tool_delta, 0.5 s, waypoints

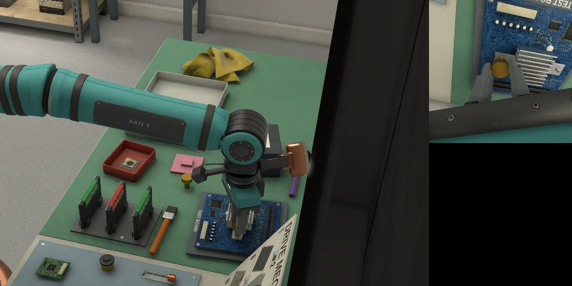R 83 994 1041, 0 100 0, -27 0 96, 23. Camera 1056, 2 60 80, 100 -3 0

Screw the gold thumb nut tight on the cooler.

R500500500500500535477
